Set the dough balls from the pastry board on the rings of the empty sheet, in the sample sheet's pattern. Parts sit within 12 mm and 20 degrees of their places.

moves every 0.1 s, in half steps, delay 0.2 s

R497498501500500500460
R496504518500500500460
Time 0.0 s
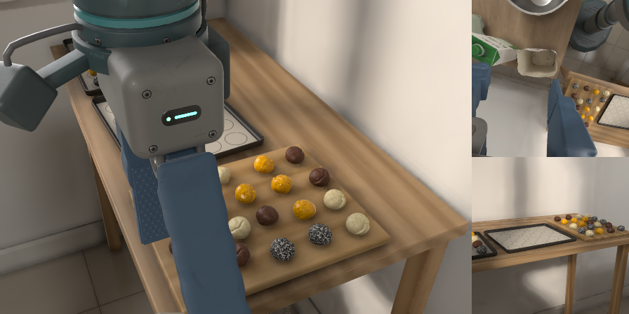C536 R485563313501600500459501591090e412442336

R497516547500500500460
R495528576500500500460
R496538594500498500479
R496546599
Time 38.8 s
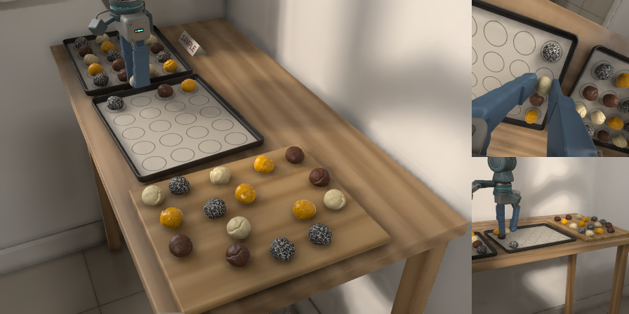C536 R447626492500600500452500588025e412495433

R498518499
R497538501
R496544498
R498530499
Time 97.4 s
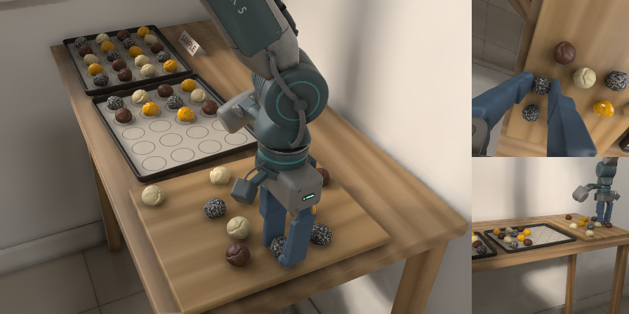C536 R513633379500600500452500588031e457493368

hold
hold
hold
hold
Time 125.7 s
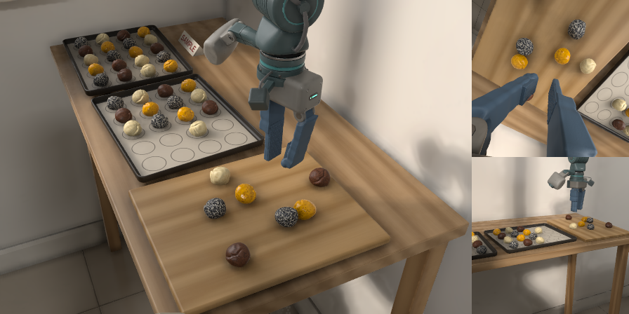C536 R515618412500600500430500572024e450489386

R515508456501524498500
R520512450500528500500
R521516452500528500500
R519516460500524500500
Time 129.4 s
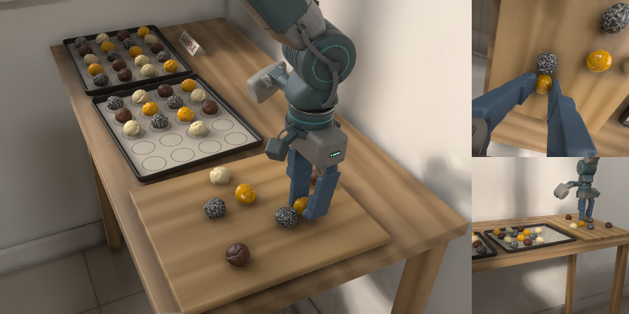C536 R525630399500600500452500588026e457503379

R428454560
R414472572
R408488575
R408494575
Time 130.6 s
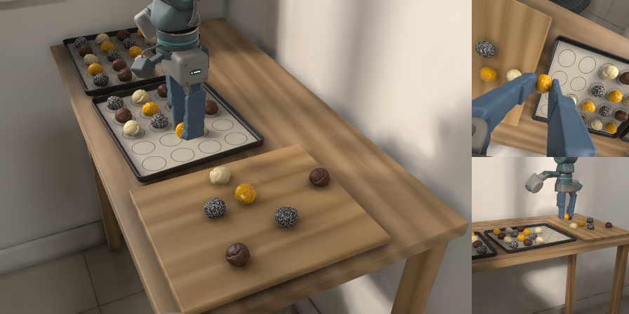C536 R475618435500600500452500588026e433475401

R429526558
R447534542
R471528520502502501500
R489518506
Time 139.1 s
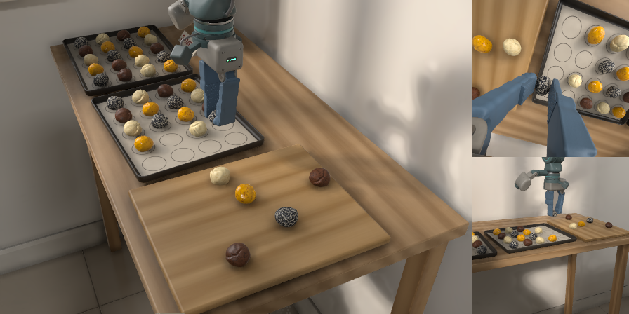C536 R490618447500600500452500588026e437485405

R509524585
R506530561
R502526531
R500514511
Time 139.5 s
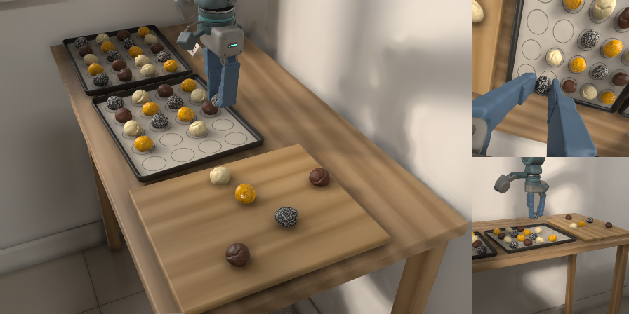C536 R491622466500600499452500588026e435497415

R501504498
hold
hold
hold
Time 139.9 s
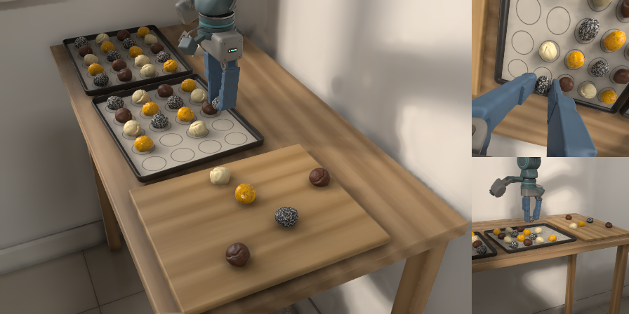C536 R491626469500600500452500588026e436503418

hold
hold
hold
R500496496
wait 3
R498520495
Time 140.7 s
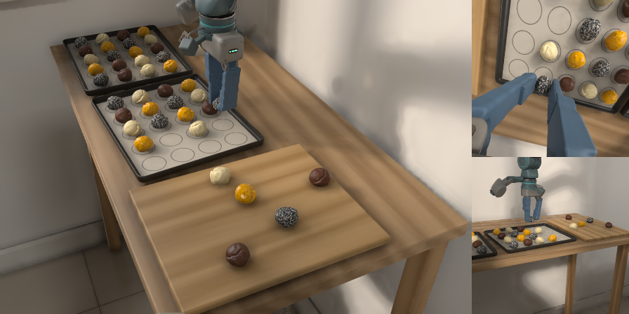C536 R491626469500600500452500588026e436503417

R497540492
R497546492
R500530496
R499516497
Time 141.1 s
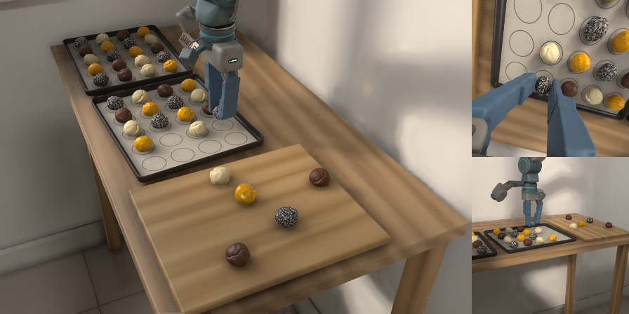C536 R491631468500600500452500588026e436506418

R499506497500500500512
hold
hold
hold
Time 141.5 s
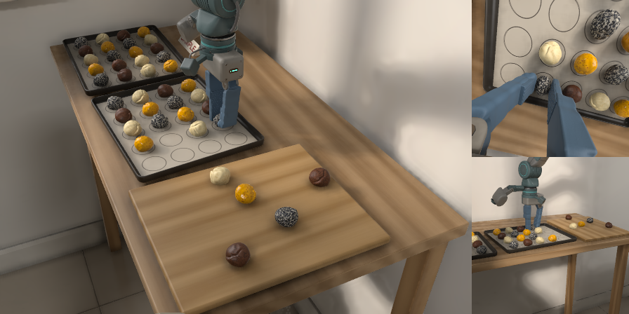C536 R491635468500600500452500588026e437509418

hold
hold
hold
hold
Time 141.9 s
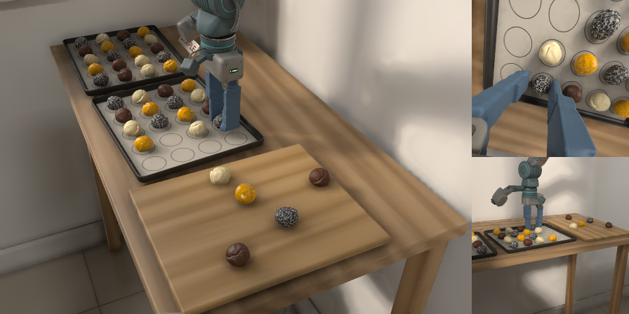C536 R491635468500600500452500588038e437510418

hold
hold
R498470499
R497444497
R498424475
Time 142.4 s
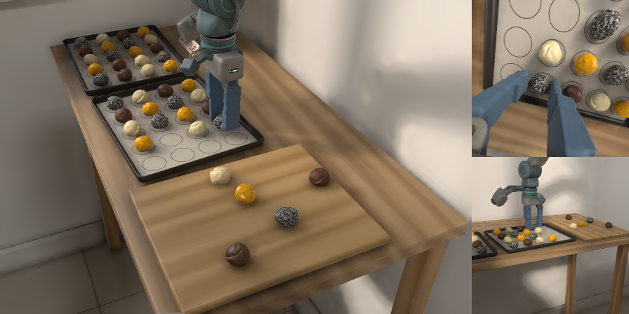C536 R491635468500600500452500588038e437510418

R497428446500500500505
R499444417
R498464399
R498480390
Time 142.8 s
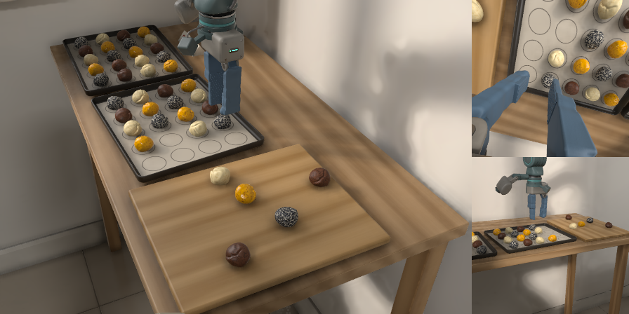C536 R491621461500600500452500588038e436498415

R498488390
R496494389
R497496387
R497496387
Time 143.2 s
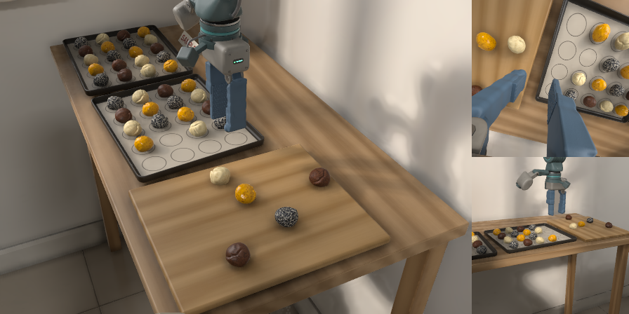C536 R493618440500600501452499588043e438486404

R497496387
R496498389
R496498389
R496498389
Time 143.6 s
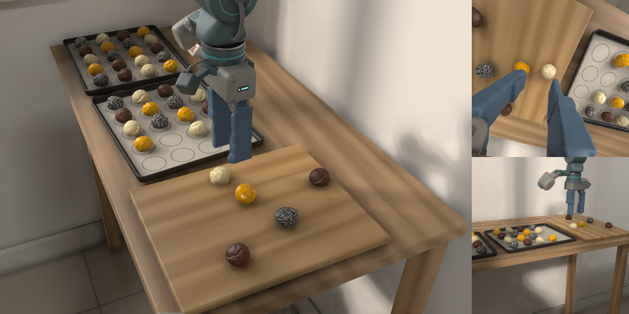C536 R495618417500600501452499588043e442479392

R496498389
R495504391
R496508394
R498514410
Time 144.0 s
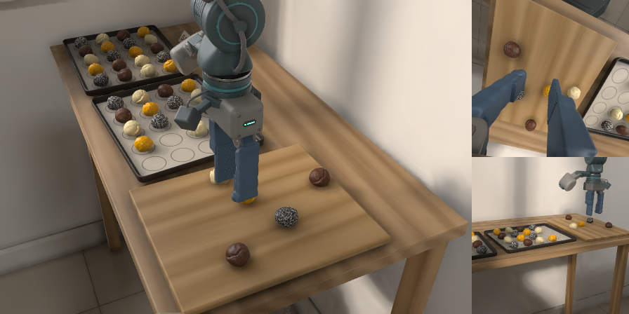C536 R496618395500600501452499588043e445476380

R498518429
R498518460
R497514481
hold
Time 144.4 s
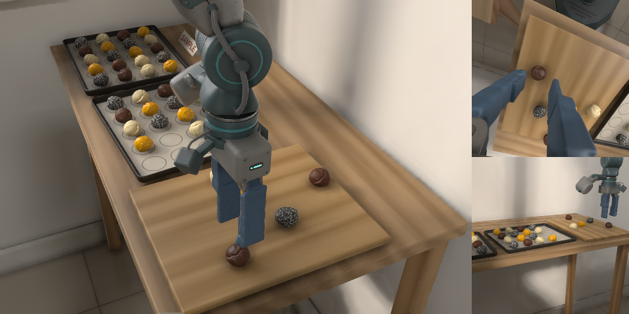C536 R497622378500600500452499588043e448476369

hold
hold
hold
hold
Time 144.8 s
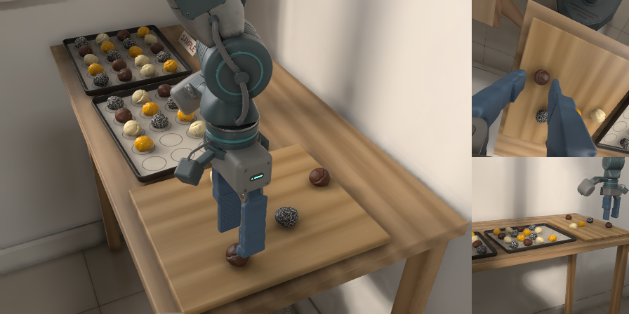C536 R497623377500600500452500588043e449477368

R498498504
R498498505
hold
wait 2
R498520499
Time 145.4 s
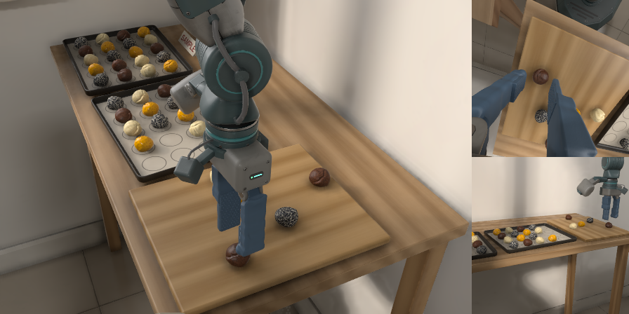C536 R497623378500600500452500588043e449478368

R498540499
R498546499
R499532497
R499516497501500498500
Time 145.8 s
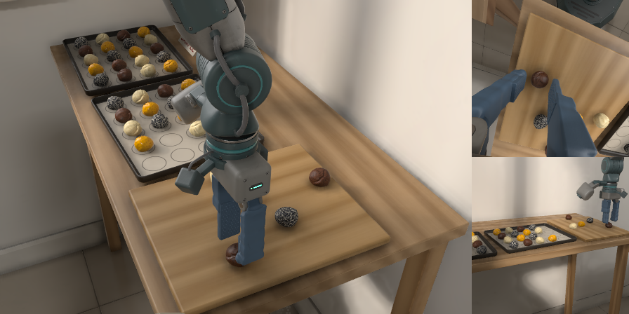C536 R497629377499600500452500588043e451481368

R500506496501500498480
hold
R499500497
hold
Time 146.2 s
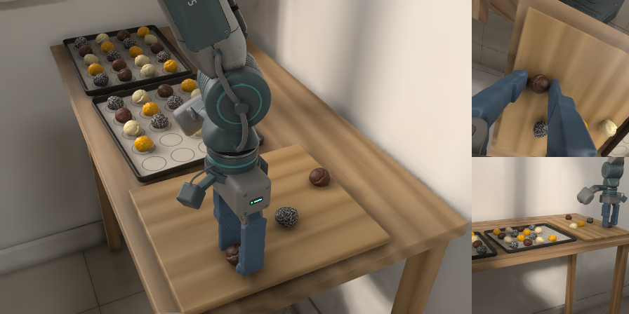C536 R498632377500600500452500588034e453484368

hold
hold
hold
hold
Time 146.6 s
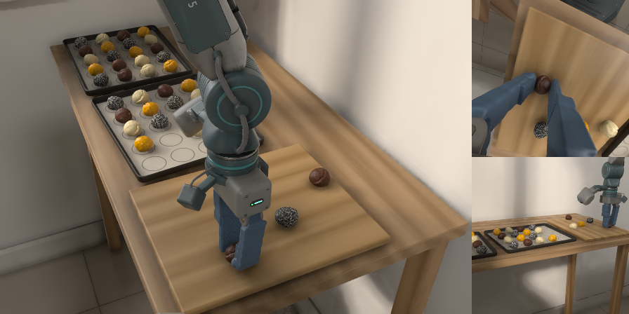C536 R498633376500600500452500588027e453485368

hold
hold
R499470502
R498444505
R491428531
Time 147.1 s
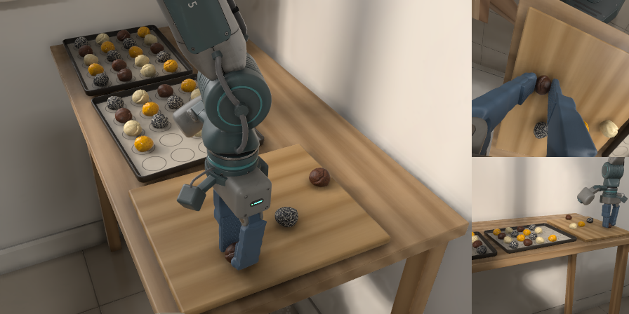C536 R498633376500600500452500588026e453485368

R478438560
R471456590
R466474603
R464488611
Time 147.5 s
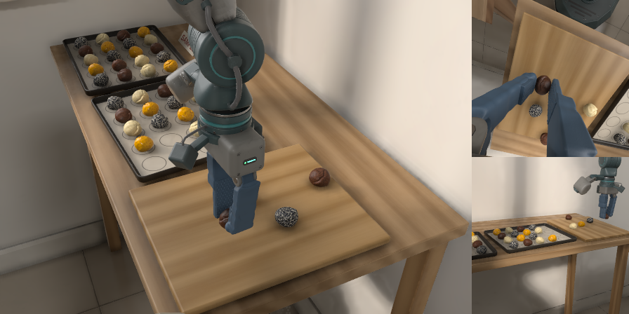C536 R495620384501600500452500588026e447476371

R464494611
R465496611
R465496609
R467498610
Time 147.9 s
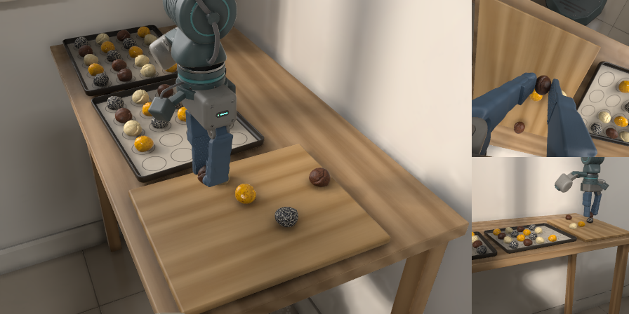C536 R486618406500600500452501588026e441473384

R466498612
R465500611
R463502608
R466508607
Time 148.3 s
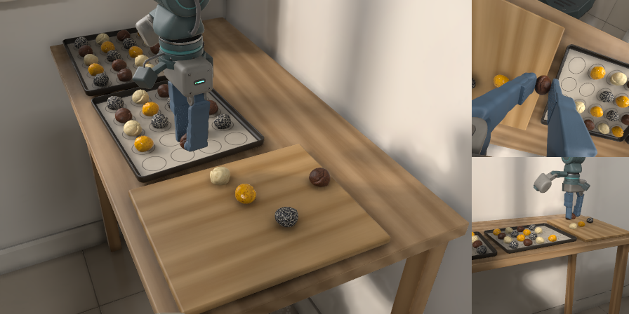C536 R478618428500600500452500588026e435474397

R468514604
R473526586
R479534563
R488528532
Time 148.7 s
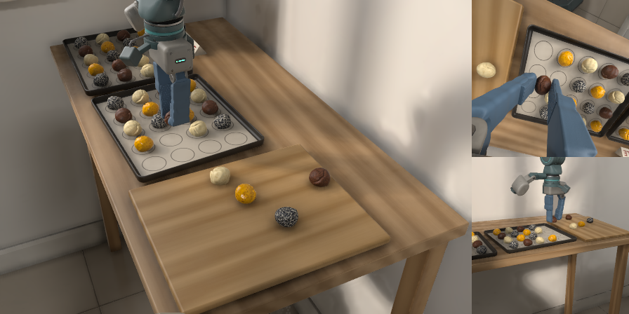C536 R469621449500600500452500588026e429478410

R495516511
R500504500
R499500497500500500500
hold
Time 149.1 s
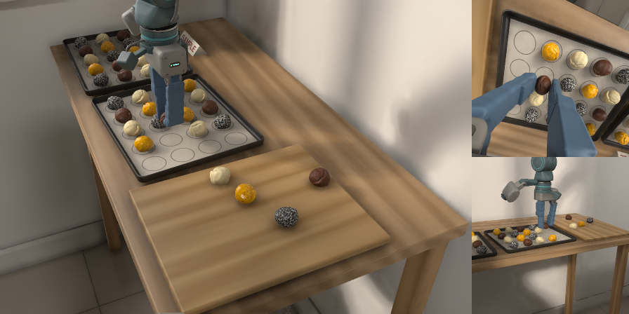C536 R467626455500600500452500588026e428484415

hold
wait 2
R500498496
R501498494
hold
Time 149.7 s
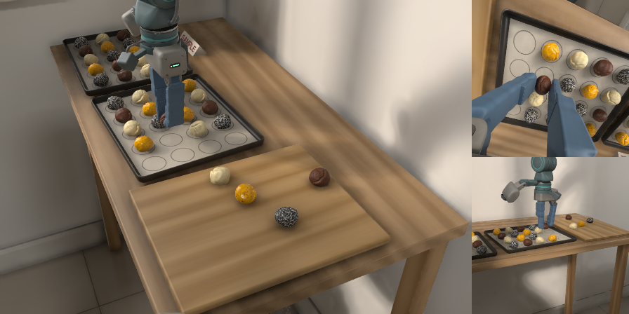C536 R467626455500600500452500588026e428485416

hold
hold
R498518499
R498538499
R498544499
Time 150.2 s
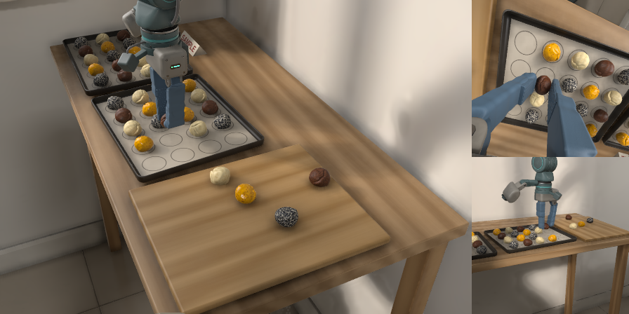C536 R467626455500600500452500588026e428485415

R498530499
R498516499
R499508497501500498512
hold
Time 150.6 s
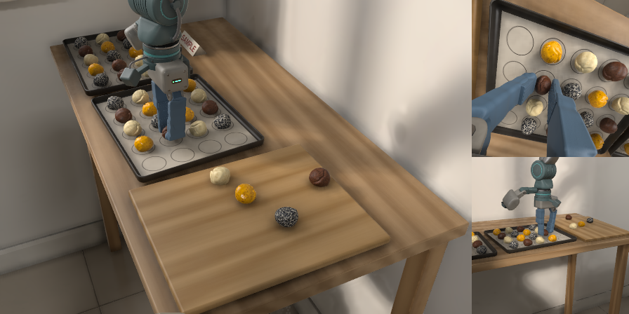C536 R467634455500600500452500588026e430490417

hold
hold
hold
hold
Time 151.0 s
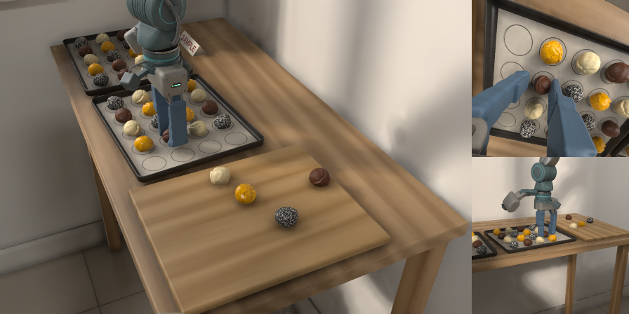C536 R467635455500600500452500588038e430491418

hold
R497470501
R499442497
R511422481
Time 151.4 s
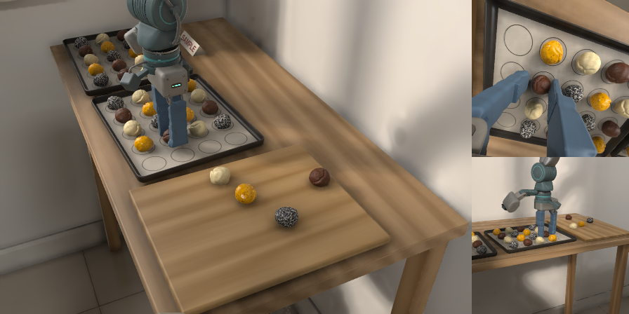C536 R467635455500600500452500588038e430491418

R525428454499500502505
R541444431
R550464415
R556480407
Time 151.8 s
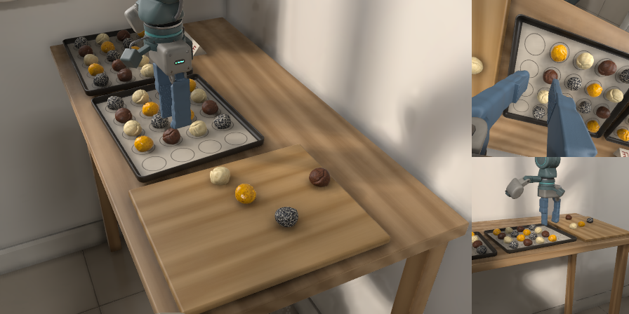C536 R471621450500600500452500588040e429482413

R556490407
R556496407
R554498406
R555502404501500498500
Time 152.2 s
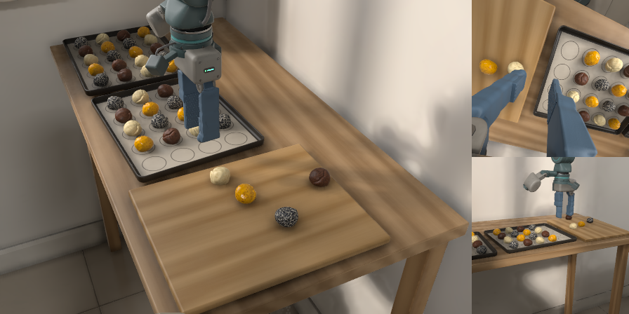C536 R483618433499600500452500588043e435478402

R553508408
R547516422
R535520441
R520518465
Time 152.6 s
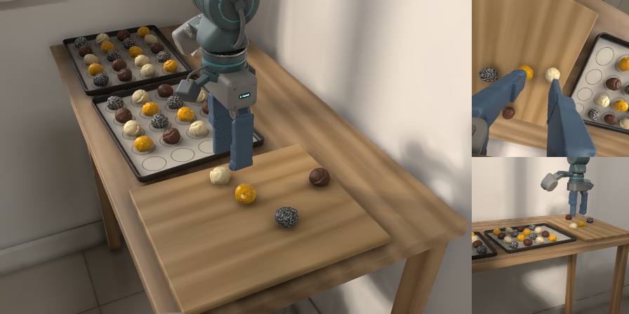C536 R496619415500600501452499588043e443479391

R507512484
hold
hold
hold
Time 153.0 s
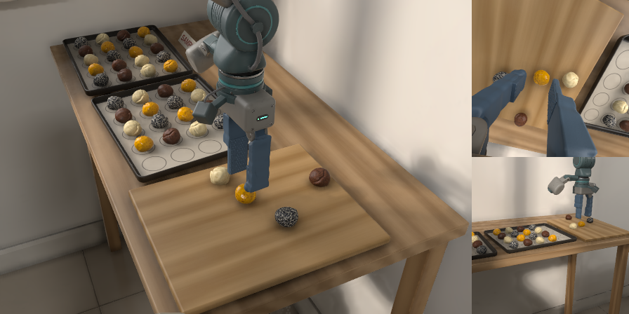C536 R501623409500600500452499588043e447483386

hold
R497498501
hold
R497498503
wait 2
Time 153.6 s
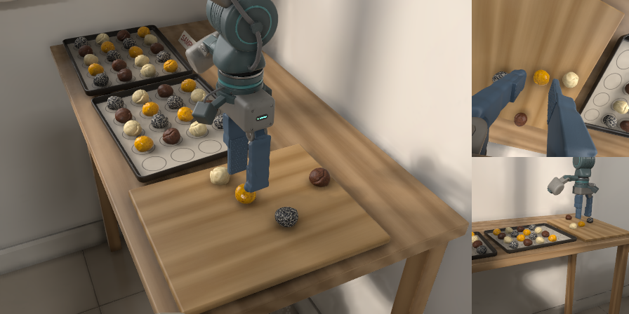C536 R501623409500600500452500588043e447484386

hold
R500520500
R500540500
R498546499
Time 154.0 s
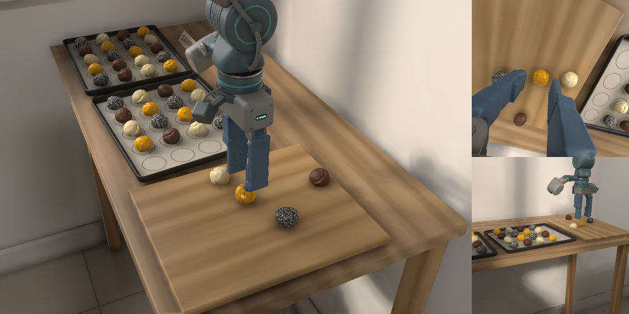C536 R501623410500600500452500588043e447484387

R499532497
R497516497
R500508496
hold
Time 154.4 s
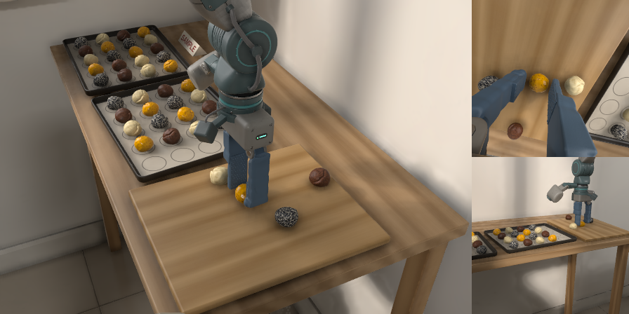C536 R501632410500600500452500588043e449490388

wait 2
R498496499500500500480
hold
R499498497
hold
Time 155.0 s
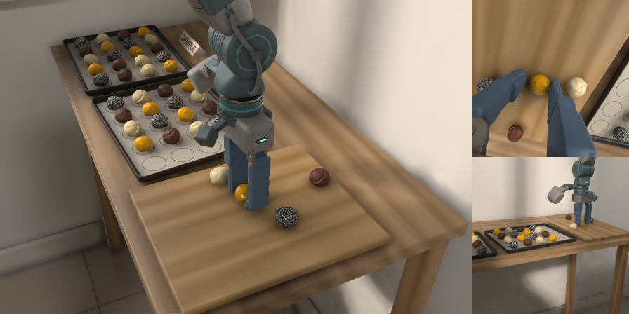C536 R501633409500600500452500588043e450491388

hold
hold
hold
hold
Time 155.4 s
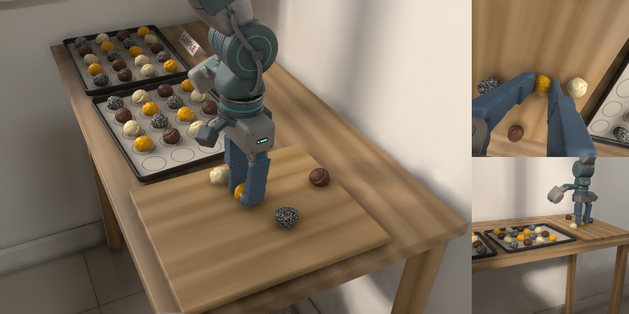C536 R501633409500600500452500588028e450491387

hold
R498470499
R498442504
R501428529
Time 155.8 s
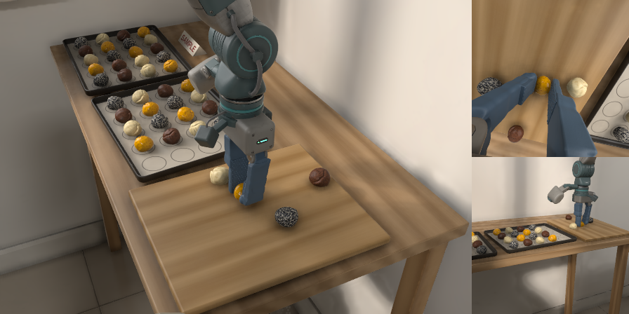C536 R501633409500600500452500588026e450491387

R499438558
R500456590
R502474606
R499490611
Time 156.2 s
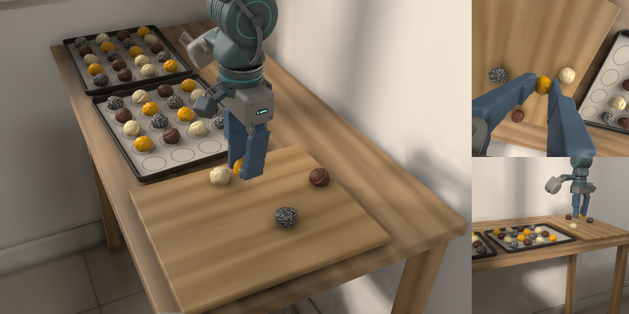C536 R501621414500600500452500588026e446483389

R501498612
R499506611
R501512607
R499524587
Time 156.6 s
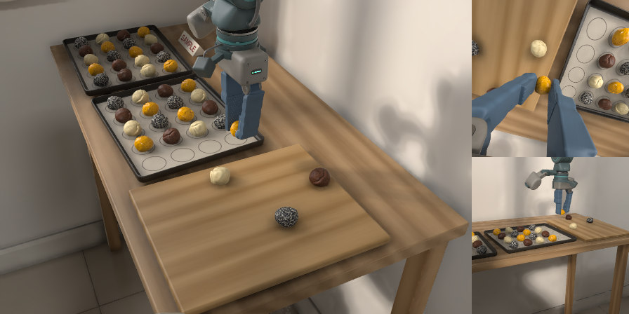C536 R499618436500600500452500588026e442487400

R501532564
R499530532
R500518511
hold
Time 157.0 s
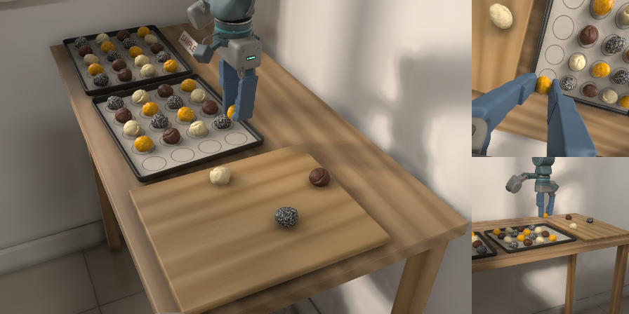C536 R498623455500600500452500588026e440498410

hold
hold
hold
hold
